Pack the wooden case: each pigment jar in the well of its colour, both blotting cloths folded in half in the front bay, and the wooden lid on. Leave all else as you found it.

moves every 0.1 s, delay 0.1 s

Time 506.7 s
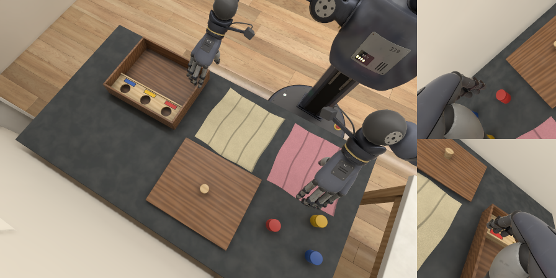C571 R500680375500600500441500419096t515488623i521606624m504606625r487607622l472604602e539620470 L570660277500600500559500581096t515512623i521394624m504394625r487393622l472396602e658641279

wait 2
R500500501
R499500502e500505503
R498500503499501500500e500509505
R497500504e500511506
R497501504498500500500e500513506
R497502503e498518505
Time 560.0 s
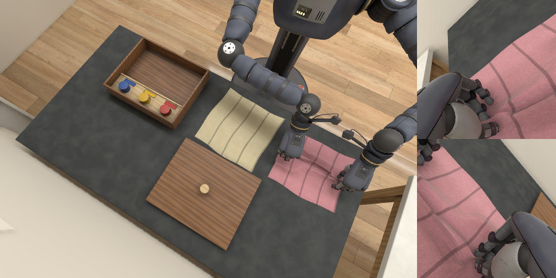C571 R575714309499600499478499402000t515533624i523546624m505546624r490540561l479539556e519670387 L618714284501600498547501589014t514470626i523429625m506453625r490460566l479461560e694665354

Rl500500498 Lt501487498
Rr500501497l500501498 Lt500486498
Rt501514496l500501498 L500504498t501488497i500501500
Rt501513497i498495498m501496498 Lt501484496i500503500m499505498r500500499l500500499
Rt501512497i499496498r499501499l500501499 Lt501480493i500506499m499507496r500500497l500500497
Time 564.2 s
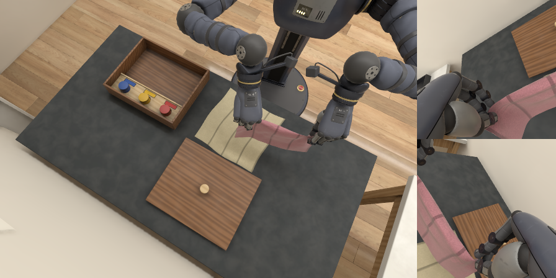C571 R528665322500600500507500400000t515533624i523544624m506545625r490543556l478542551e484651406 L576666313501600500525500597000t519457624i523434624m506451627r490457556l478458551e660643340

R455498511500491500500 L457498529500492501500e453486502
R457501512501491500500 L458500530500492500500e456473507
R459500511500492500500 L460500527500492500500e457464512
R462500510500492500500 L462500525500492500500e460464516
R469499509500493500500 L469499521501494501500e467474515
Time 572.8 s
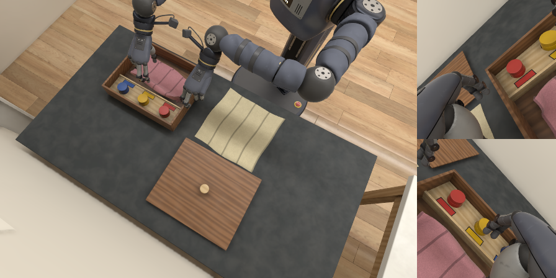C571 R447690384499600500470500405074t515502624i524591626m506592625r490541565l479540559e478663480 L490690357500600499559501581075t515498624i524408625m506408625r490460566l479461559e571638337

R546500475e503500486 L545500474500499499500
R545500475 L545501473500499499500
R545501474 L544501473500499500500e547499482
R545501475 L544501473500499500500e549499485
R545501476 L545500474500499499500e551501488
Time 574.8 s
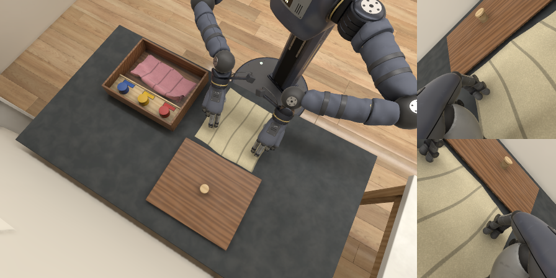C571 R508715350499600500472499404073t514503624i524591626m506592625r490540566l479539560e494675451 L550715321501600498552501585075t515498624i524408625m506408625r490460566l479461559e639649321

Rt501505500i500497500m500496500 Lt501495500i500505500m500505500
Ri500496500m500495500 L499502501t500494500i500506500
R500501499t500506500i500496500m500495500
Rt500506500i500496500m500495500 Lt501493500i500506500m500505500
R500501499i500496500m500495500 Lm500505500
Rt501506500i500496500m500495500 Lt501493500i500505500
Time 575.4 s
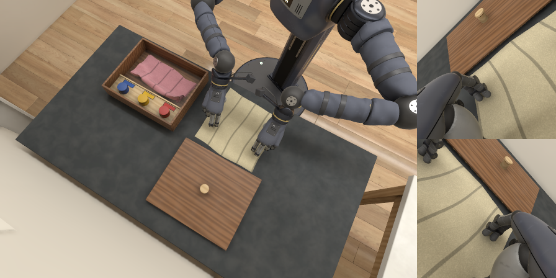C571 R508715350499600500472499404066t514506624i524587626m506586625r490540566l479539560e494675451 L550715321501600498552501585067t514496624i524415625m506412625r490460566l479461559e639649321

Rt501506500i500496500m500495500 Lt501493500i500505500m500505500
Ri500495500m500495500 Li500505500m500505500
Rt501506500m500495500 Lt501493500i500505500m500505500
Rt500506500i500495500m500495500 Li500505500m500505500
Ri500495500m500495500 L500502500i500505500m500505500
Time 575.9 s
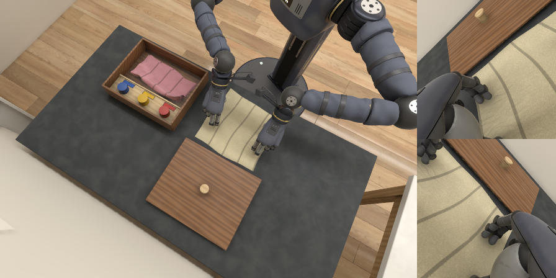C571 R508714350499600500472499404056t515509624i524582626m506578625r490540566l479539560e494675451 L550715321501600498552502585058t514491624i524419625m506417625r490460566l479461559e639649321

Rt500506500i500495500m500496500 Lt501494500i500505500m500505500
Ri500495500m501496501 Lt500494501i500505500m500505500
Rt501506500i500495499m501496500 Li500505500m500505500
Ri500495500m500495500 Li500505500m500505500
Rt500505501i500495500m500494500 Lt501495500i500505500m500505500
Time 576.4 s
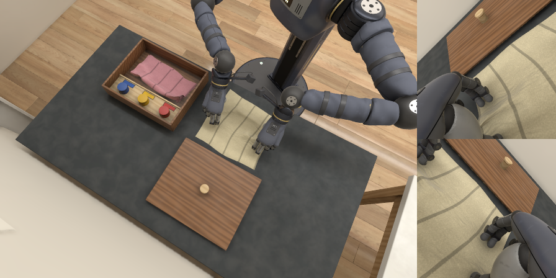C571 R508714350499600499472499404046t515513624i524576625m507572625r490540566l479539560e494675451 L550714321501600498552501585049t514488625i524425626m506424625r490460566l479461559e639649321

Rt500505500i500496500m500495500 Li500505500m500505500
Rt500506500i500495500m500495500 Lt501500500i500506500m500505500
Ri500495500m500494500 Li500506500m500505500
Rt501502500i500495500m500495500 Li500507500m500505500
Ri500495500m500494500 Li499505499m500505500
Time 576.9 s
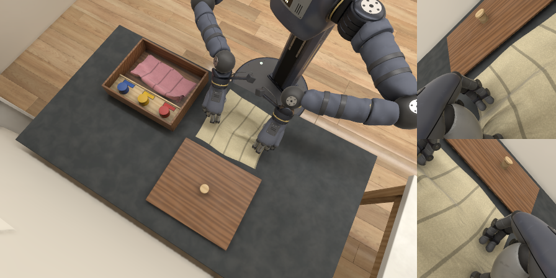C571 R509714350499600500472499404038t514514625i524569625m506564626r490540566l479539560e494675450 L550714321501600498552502585044t515488625i524428626m506431625r490460566l479461559e639649321

Ri500495500m500494500 Li499503499m500505500
Ri500494500m500494500 Lm500505500
Ri500494500m500494500 Lm500505500
Rt500502500i500493500m500494500 Lm500505500
Ri500493499m500493499 Lm500505500
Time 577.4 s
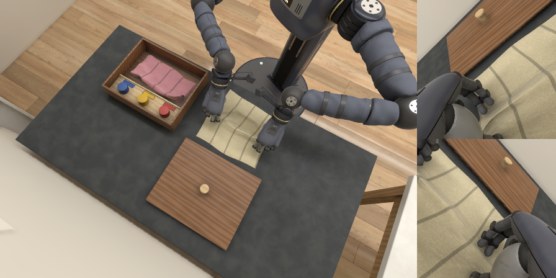C571 R508714349498600499472499404031t515514625i524563626m507556626r490540566l479539560e494675450 L550714321501600498552501585039t515488625i524431625m506438626r490460566l479461559e639649321

Ri499492499m500493499 Lm500506500
Ri499493500m500499499 Lt500491499i500502499m500503498
Ri500495500 Lt501485498i500505499m500505497r500500497l500500498
Ri500494500 Lt501481497i499508498m500507496l501500497
Ri500492498 Lr500500497
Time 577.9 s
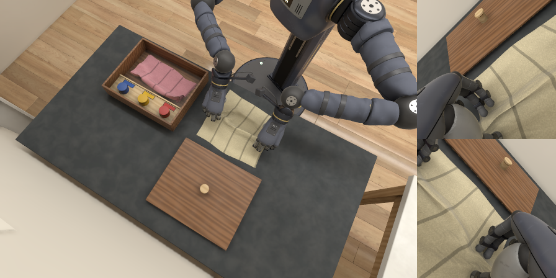C571 R508714349498600499472499404023t515515625i524554626m507553625r490540566l479539560e494675450 L550714321501600498553501585029t515483624i523435624m506443624r490460564l479461558e639649321

Rt500505500 Lt501487498i500505499m500505499r500500497l501499497
Rt500512499i498496498m499496499r500500499l500501499 Li500504500m500504500r500500497
Rt501518497i498497498m499494497r500500497l500500497 Lt500494499i500504500m500504500r500500497l500500498
Rt502521496i498495498m499492497l501500497 Lt500493499i500504500m500505499r500500497l500500498
Rt501516497r500500497l501500497 Lt500492499i500504500m499506499l500500498
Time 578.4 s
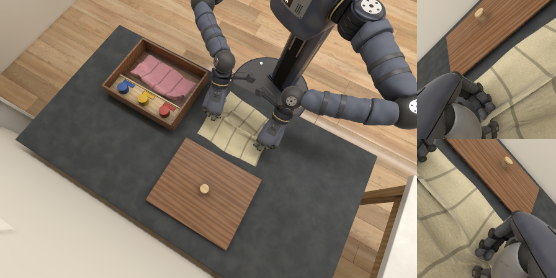C571 R509715350499600500472499404007t515526623i523547624m506549623r490540564l479539558e494675451 L550715321501600498552501585010t516470623i523443623m506448623r490460560l479460554e639649321

Ri499495499m500496499r500500497l501501497 Lm499506499r500499497l500499498
Rt500510498i499495498m500495498r500500497 Lt501490498i500504500m499507499l500499498
Rt500511497i498494497m500494498r500500497l500500498 Lt500489497i499504499m500508498
Rm499494498r500500497l500500498 Li499504499r500499499l500499499
Rt500512497i498495498m499494498l500500498 Lt499488497i499504499m500508497
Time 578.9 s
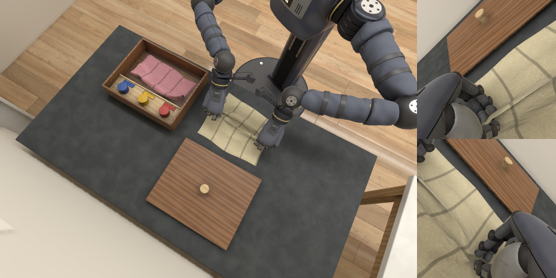C571 R509714349499600499472499404001t516530623i523546624m507546624r490540560l479540554e494675450 L550714321501600498552502585006t518470623i523447624m506451624r490459557l478459551e639649321

Rt500511498r500501498l500501498 Lt498489498r499498499
Rt500510498i499495498m499495498 Lt499492498m499505498
Rm499496498l500501499
Rr499501499l500501499 Lt499492498
Ri499496499 Li500503500m499505499
Rt500509498r499501499l500501499
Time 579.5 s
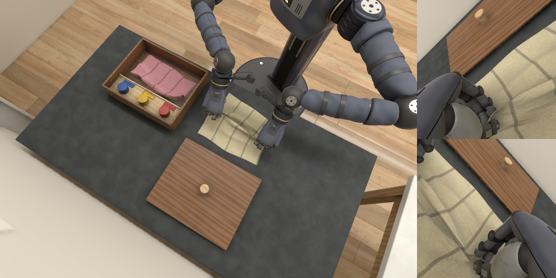C571 R509714349499600499472499404000t516530624i523545624m506545625r490541557l479541552e494675450 L550714321501600498553502585002t517468623i522448624m506454624r490457556l478458551e639649321

R499501500r500501499
R500500500r500502499 L501501500i500503499
R500498500 L501499500
R500491500 L500493500
R500484500i499498499m499497498 L500485500
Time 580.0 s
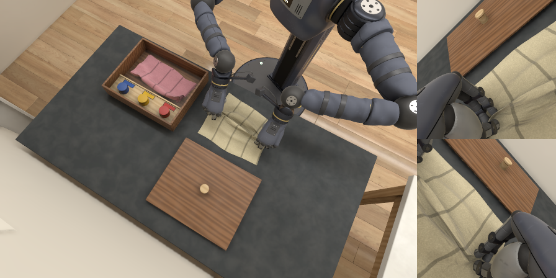C571 R509714349499600500472499404000t516530624i524544624m507545625r490543556l478542551e494675450 L550714321501600498552501585000t517467623i523449624m506455625r490457556l478458551e639649321

R500477500 L500477501m500503498
R501473500 L500473501
R500475500 L500475500
R500482500 L500482500
R500490500 L500490500
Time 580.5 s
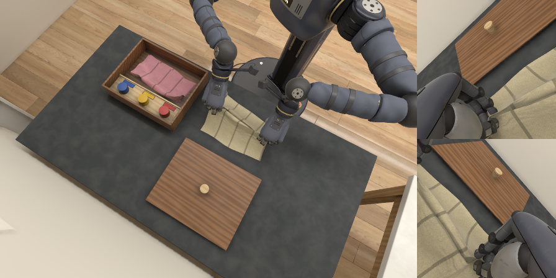C571 R508701349498600499472499404000t516530624i523544623m506545624r490543556l478542551e493669449 L550701321501600498552501585000t518466623i523449624m506455625r490457556l478458551e641646322

hold
L500499500
hold
R501499500
R501493500 L500493500
R500484500 L500484500
R500470500 L500470500500501500500
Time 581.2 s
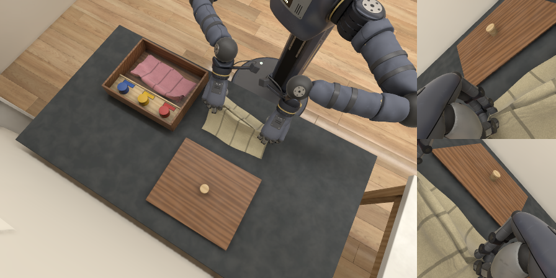C571 R509699349499600500472499404000t516530624i523544623m506545624r490543556l478542551e493667448 L550699321501600498552501585000t518466623i523449624m506455625r490457556l478458551e641645322

R500458501500501499500 L500459501500502500500
R497451503e497470496 L498452503500502500500e497483501
R494450506500501500500 L494449506500502500500t498494499
R485456515 L485455515500502500500
R475465525 L475466525
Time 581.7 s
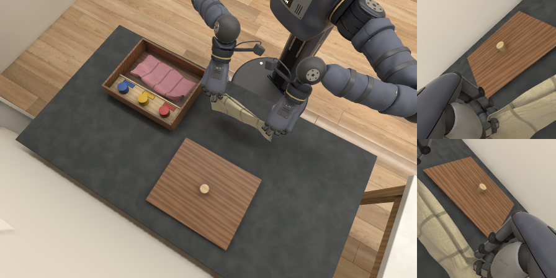C571 R508676350499600499470499404000t516530624i523544623m506545624r490543556l478542551e492655447 L549676322500600498555502584000t518466623i523449624m506454625r490457556l478458551e640638322

R467479532 L467479533501501500500t498493498i499503499
R463491536 L464490538
R462498538501501499500 L463497539500501500500e450484503
R462499537 L463500538500502500500i500503499e449486507
R462500537 L463500538e449487511
